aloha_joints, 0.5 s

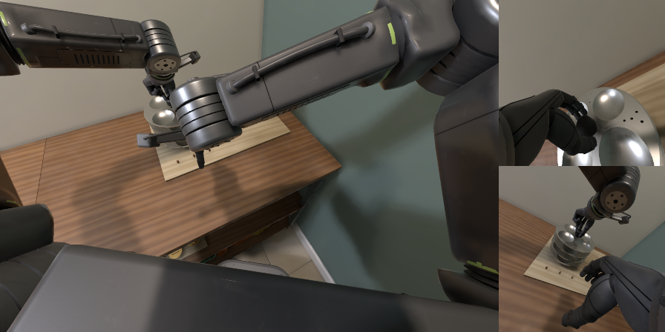R joints 115 2 -98 117 70 -70 108, 360 153 183, -6 17 -98, 95 32 0, 64, tips 12 1 105, 18 77 105, 3 77 105, -11 78 102, -23 77 91. L joints 124 46 -131 102 73 -79 107, 560 310 156, 0 0 -100, -60 -80 0, 36, tips 13 -15 104, 20 -64 105, 5 -63 105, -8 -34 55, -18 -33 50. Torso joints 664. Base. Camera 124 11 501, 55 7 -83, 13 -99 0
[2.171, 0.806, -2.291, 1.788, 1.273, -1.385, 1.872, 0.45, 0.013, -0.015, 0.104, 0.020, -0.064, 0.105, 0.005, -0.063, 0.105, -0.008, -0.034, 0.055, -0.018, -0.033, 0.050, 2.012, 0.037, -1.710, 2.042, 1.223, -1.215, 1.890, 0.79, 0.012, 0.001, 0.105, 0.018, 0.077, 0.105, 0.003, 0.077, 0.105, -0.011, 0.078, 0.102, -0.023, 0.077, 0.091, 0.664, 0.000, 0.000, 0.000]

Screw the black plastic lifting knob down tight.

[2.171, 0.800, -2.294, 1.783, 1.278, -1.390, 1.878, 0.33, 0.013, -0.020, 0.104, 0.020, -0.059, 0.105, 0.005, -0.059, 0.105, -0.008, -0.034, 0.055, -0.018, -0.033, 0.049, 2.012, 0.038, -1.710, 2.043, 1.223, -1.215, 1.890, 0.80, 0.012, 0.001, 0.105, 0.018, 0.077, 0.105, 0.003, 0.078, 0.105, -0.010, 0.078, 0.102, -0.023, 0.079, 0.090, 0.664, 0.000, 0.000, 0.000]
